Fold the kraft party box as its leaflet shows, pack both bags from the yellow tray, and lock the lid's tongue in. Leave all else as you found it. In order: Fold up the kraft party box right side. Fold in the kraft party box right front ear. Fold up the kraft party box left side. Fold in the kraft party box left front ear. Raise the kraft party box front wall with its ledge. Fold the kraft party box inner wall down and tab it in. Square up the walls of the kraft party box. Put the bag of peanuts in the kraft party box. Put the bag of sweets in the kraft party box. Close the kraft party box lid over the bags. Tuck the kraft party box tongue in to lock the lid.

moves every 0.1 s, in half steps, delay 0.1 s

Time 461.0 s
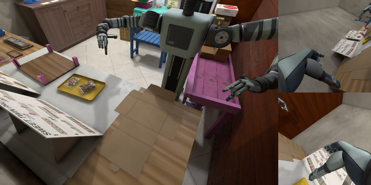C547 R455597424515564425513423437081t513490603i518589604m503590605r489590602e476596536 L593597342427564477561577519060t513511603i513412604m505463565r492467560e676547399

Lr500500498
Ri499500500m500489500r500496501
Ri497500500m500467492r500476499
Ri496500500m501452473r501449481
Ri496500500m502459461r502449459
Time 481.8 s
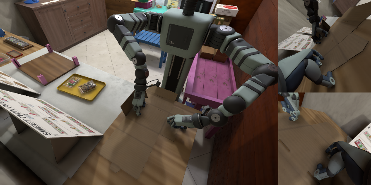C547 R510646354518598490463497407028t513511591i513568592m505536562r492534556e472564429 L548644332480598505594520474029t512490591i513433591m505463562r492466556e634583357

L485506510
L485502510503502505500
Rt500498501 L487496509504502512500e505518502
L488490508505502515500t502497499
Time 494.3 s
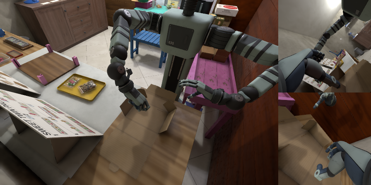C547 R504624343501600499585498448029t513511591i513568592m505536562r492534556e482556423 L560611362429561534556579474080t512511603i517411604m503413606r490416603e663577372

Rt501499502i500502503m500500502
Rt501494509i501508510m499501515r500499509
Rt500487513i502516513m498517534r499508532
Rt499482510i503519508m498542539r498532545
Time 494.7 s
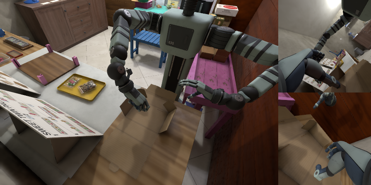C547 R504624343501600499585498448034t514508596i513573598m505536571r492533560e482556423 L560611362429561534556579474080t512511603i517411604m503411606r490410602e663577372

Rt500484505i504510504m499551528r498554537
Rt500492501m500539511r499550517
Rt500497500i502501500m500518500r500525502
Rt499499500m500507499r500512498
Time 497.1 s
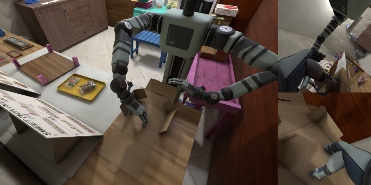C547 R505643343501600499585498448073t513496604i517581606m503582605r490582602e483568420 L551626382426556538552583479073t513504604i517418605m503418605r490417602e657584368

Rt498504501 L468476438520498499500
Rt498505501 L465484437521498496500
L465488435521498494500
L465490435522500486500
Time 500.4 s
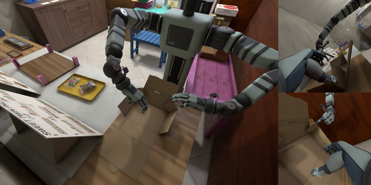C547 R502622347510599495588489454071t512498605i517581606m503581605r490582602e478556427 L551620350431566530569573496072t513503604i517418605m503418605r490417602e655579366

R468486557489474474500 L497494486483484493500
R472486555488474477500 L500494487481484494500
R477492552486476482500 L501494488484484495500
R487500545479478495500 L498496487488482495500
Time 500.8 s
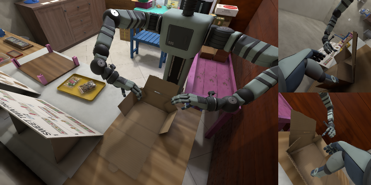C547 R496619359529595490592469474072t512497604i517581606m503581605r490582602e467559436 L550619346432572512572569496072t513503604i517418605m503418605r490417602e658577368

R495508539474478506500 L496498488491482496500
R497510533472478512500e487488522 L499500489497480499500
R495510534472478512500 L500502491504478500500
R496510536472478512500 L498504492507478501500
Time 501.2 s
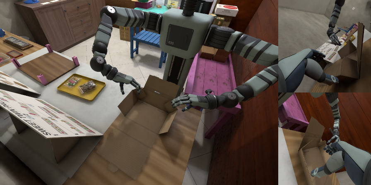C547 R494621366528593477595470496072t512497604i517581606m503581605r490582602e462558443 L550619342433574500574567505072t513503604i517418605m503418605r490417602e660576370

R496512536472478512500 L498504492507478501500
R495510534472478512500 L498504492507476501500
R497510533471478513500 L498504492507476501500
R497510533470478511500 L500504491507478501500
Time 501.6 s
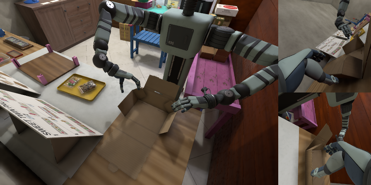C547 R493623373525589461596481518072t512497604i517581606m503581605r490582602e460553448 L549620340433574492571567521072t513503604i517418605m503418605r490417602e661577370

R496512536471478510500 L500504491507478501500
R496512536472480512500 L498504492507478501500
R495510534472480512500 L498502492507478501500
R495512534472478512500 L498504492507476501500
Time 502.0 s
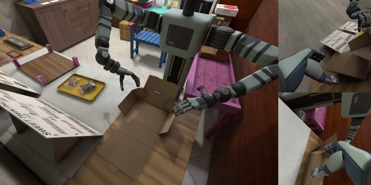C547 R492626380525581446593495536072t512497604i517581606m503581605r490582602e459549454 L549621337434574486566566537072t513503604i517418605m503418605r490417602e660577370

R495514534471478513500 L498504492504476500500
R498520528475478517500e515476494 L497504490504478500500
R504528521481478523500e533466467 L497504490507478501500
R512534514484480526500e550460445 L499504489507478501500
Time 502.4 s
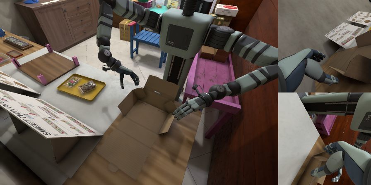C547 R492630386526571435584517552072t512497604i517581606m503581605r490582602e463542454 L548623334438575477557563553072t513503604i517418605m503418605r490417602e658578369

R519536506488482524500e567464425 L500504491507476501500
R541536484492488515500e559492423 L500502491507476501500
R564532463496494506500 L496502493507480501500
R553520468 L486502503506492504500
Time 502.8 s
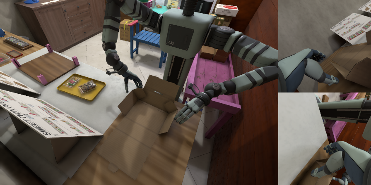C547 R498638384524570433576530558072t512497604i517581606m503581605r490582602e473538442 L549623332441576472547560564072t513503604i517418605m503418605r490417602e656579367

R530506485 L477500512506502508500
R520498492 L472498519506508508500
R520498492 L470498520506508508500e481512489
R518498491 L472500519507508510500
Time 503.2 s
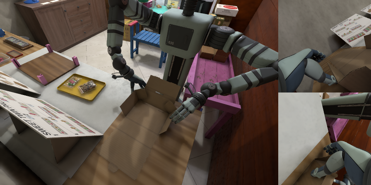C547 R506639379524570433575530558072t513497604i517581606m503581605r490582602e477540436 L543624334437574477545559567072t513503604i517418605m503418605r490417602e652579365

R516498492 L474502515507510510500
R514498493 L480500513508512512500
R513500495 L485500510509512513500
R512500496 L487500509509512513500
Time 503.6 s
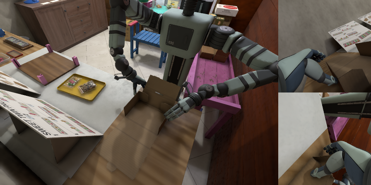C547 R509639377524570433575530558073t513496604i517581606m503581605r490582602e479540434 L538624337430570486546559567071t511502604i517418605m503418605r490417602e649581363

R512500496r499499500 L487500509510512511500t504501501
R509500495t498503501 L488502508506508508500t507501501
Lt511501501
R507500496502498499500t496504501 Lt514500501
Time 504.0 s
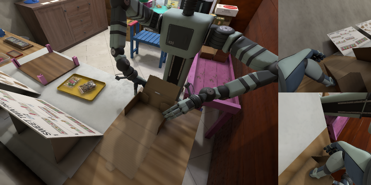C547 R510639377524570432576531558075t515494604i517581606m503581605r489582602e479540434 L537623337425566495547559566072t504503604i517418605m503418605r490417602e649582363

Rt495505501 Lt516500501
Rr501500500 Lt517500501
Rt494507501 Lt519500501
R504500495500496500500 L495502512501496502500t520500501
R503500496500492500500t493508500 L499502516502492504500t521500501
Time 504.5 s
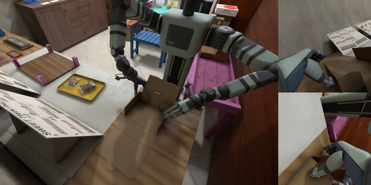C547 R510639377524570433576530558075t515494604i517581606m503581605r490582602e479540434 L537624337425566495547558566072t505503604i517418605m503418605r490417602e649582363

R502500499501490502500 L499502521502490504500t522500501
R504500500503488501500t492508500 L500502522502490504500t523501500
Rt492509501r500501500 Lt523501500
R507500496500496500500t491510501 Lt524501499
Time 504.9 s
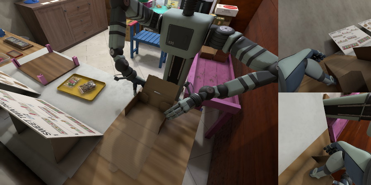C547 R509639377527570434572530562075t515494604i517581606m503581605r490582602e479541433 L539624339425566490543559569071t507502604i517418605m503418605r490417602e650583364

L490500512t524501499
Rt491511501 Lt525501499
R510498497502498499500t490511501
R513496495512508496500 L488500513504498503500t525500498
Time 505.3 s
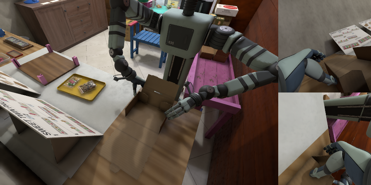C547 R509639377528570434572530562074t515495604i517581606m503581605r490582602e479541434 L539624339425566490542559569072t509503604i517418605m503418605r490417602e650583364

R518492491520518492500t490511500 Lt525500498
R520490487522522491500 Lt526500498
R520490486522524491500t491508500 L488498515504498503500t527499498
R519490488521524489500
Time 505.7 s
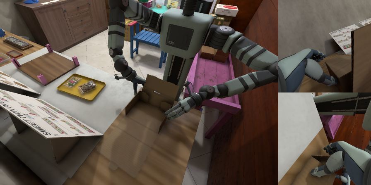C547 R510638377523576439581520555073t515496604i517581606m503581605r490582602e477541434 L539624339426566490543558569075t511506604i517418605m503418605r490417602e650582364

R518490491515522486500t488513501 L489498510t523495499
R516490492506522481500t487516501 L488498508503496505500t520494499
R516490492499522476500t487519501
R514490493498522474500t487521501 L489496510504496503500t517492500
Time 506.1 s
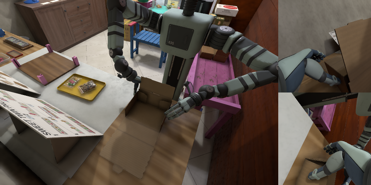C547 R511637375519580443592505538079t515490603i517581606m503581605r490582602e474544436 L539624339426567490542557570076t517507604i517418605m503418605r490417602e650582364

R514492493498520474500t487522501 Lt516492500
R514490493502518474500t488523501 L491498509502496504500t515491500
R513488491509516473500t489524501 Lt515490500
R511486490514512470500t491525501 L488498508502496504500t515489501
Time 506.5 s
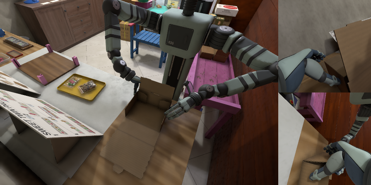C547 R511635373521577440597488519078t511491603i517581606m503581605r490582602e467549441 L539624339427567490542556571076t516507604i517418605m503418605r490417602e650582364

R509484491519506470500t492526501r500499500 L488498508t515490501
R507484492521498471500t494527501r499499500 L489498510504496503500t516490501
R505486493522494473500t496528501
R505488493524494472500t497528501 L489496510503496505500t517491500
